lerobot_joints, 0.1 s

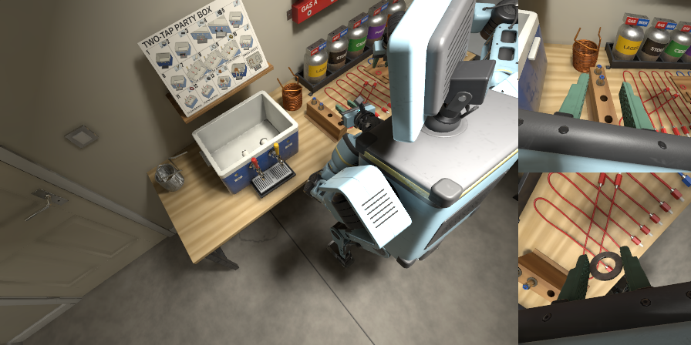R joints 125 62 -111 111 86 -85 -94, 463 -360 279, 18 -15 -97, -61 -79 1, 40. L joints 43 -4 -67 132 -29 -103 -139, 374 -60 308, 91 -22 -36, -25 -97 -2, 41. Torso joints 498. Base. Camera -72 504 1079, 46 -14 -87, -55 -82 -16
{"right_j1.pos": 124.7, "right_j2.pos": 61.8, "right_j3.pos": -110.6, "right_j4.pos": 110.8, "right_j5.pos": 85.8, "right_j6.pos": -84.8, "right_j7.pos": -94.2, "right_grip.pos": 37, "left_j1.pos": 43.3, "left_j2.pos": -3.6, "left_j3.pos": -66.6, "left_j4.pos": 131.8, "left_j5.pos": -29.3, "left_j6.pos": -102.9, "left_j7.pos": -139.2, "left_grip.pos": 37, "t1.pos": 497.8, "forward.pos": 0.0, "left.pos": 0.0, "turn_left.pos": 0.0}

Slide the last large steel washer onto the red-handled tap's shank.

{"right_j1.pos": 124.6, "right_j2.pos": 61.5, "right_j3.pos": -110.6, "right_j4.pos": 110.6, "right_j5.pos": 85.8, "right_j6.pos": -84.9, "right_j7.pos": -94.2, "right_grip.pos": 1, "left_j1.pos": 43.2, "left_j2.pos": -3.4, "left_j3.pos": -66.4, "left_j4.pos": 131.8, "left_j5.pos": -29.1, "left_j6.pos": -102.8, "left_j7.pos": -139.2, "left_grip.pos": 37, "t1.pos": 497.8, "forward.pos": 1.2, "left.pos": 1.4, "turn_left.pos": 0.4}
